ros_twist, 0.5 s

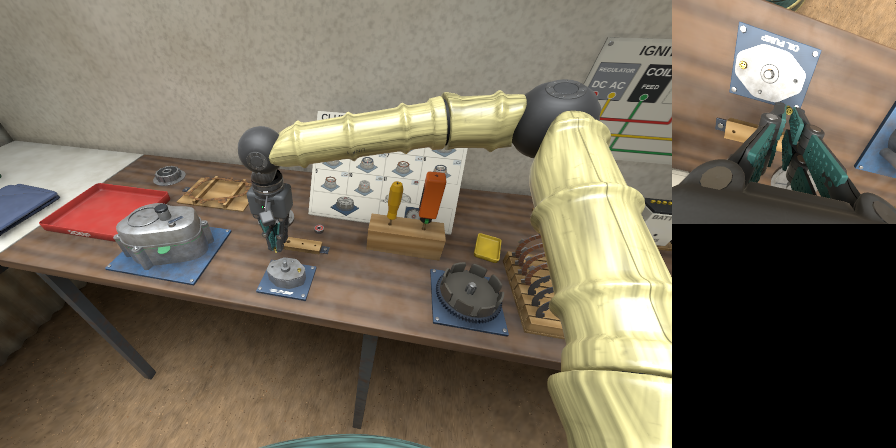R 653 76 84, 1 0 -100, 30 95 1, 8. Base. Camera 134 -9 571, 75 -8 -65, -11 -99 0

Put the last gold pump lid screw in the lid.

twist: {linear: {x: -0.058, y: 0.020, z: -0.029}, angular: {x: 0.00, y: 0.00, z: 0.00}}
gripper: {position: 0.000}
cmd_vel: {linear: {x: 0.000, y: 0.000}, angular: {z: 0.000}}
